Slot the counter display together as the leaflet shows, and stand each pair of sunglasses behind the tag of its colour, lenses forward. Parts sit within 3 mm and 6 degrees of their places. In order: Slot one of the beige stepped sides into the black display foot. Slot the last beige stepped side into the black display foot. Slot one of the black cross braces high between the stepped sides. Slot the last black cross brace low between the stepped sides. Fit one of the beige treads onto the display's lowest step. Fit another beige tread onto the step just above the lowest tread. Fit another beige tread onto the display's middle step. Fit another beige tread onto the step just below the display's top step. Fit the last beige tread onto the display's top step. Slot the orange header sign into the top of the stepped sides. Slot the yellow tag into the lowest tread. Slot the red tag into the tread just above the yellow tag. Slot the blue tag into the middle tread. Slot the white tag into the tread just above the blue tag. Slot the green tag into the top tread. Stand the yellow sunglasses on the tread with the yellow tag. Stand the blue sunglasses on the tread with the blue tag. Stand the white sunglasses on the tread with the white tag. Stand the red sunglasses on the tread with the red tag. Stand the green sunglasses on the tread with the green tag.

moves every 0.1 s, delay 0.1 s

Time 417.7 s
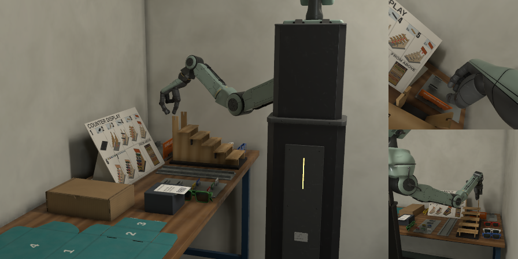C513 R468610852501600500405501533016t520539649i531573650m508573650r487548579e548590787

R500532527497500505500
R507540522496500506500
R510545514496501506500
R508544504496501506500
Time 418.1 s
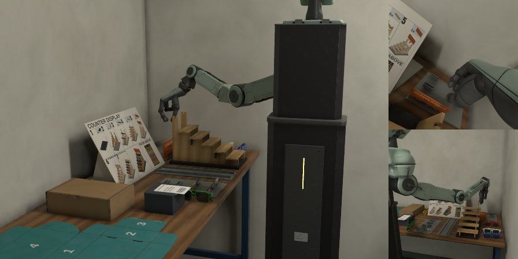C513 R467626863494600494405496532016t520539649i531574650m508574650r487548580e553584794

R505538498497500504500
R502530496499500503500
R501518498
R501508499
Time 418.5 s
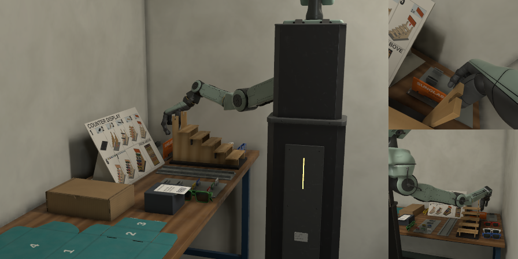C513 R469641862488599490406492533016t520539649i531574650m508574650r487548580e555590793

R501501500500500500500
hold
hold
R500500500
R500507500
